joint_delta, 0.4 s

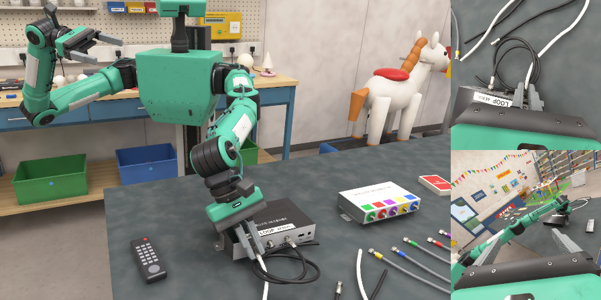R joints 74 26 -33 101 -72 66 2, 565 -12 377, 4 98 -19, 95 -10 -31, 110. L joints 91 19 -94 19 65 -79 35, 869 476 39, 18 47 -86, 56 -77 -31, 10. Torso joints 507. Camera 1405 548 492, -89 -23 -40, -25 97 1

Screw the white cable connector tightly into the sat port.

R498499503501498502501500 L482653615668650578546497
